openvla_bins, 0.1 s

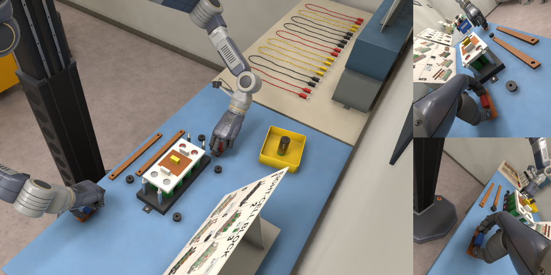R -338 201 972, -5 68 73, 55 -59 59, 38, tips 15 20 124, 24 74 125, 6 73 125, -10 40 66, -21 39 60. L 47 28 1161, -5 68 73, 56 -58 58, 38, tips 15 -21 125, 23 -73 125, 6 -74 125, -10 -40 66, -21 -39 59. Base. Camera 889, 5 -68 -73

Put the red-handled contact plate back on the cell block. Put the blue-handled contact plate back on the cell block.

128 128 128 128 128 128 79 128 129 128 128 128 128 128 127 128 128 128 128 128 128 128 128 128 128 128 128 128 74 128 128 128 128 129 128 128 128 128 128 128 128 128 128 128 128 128 128
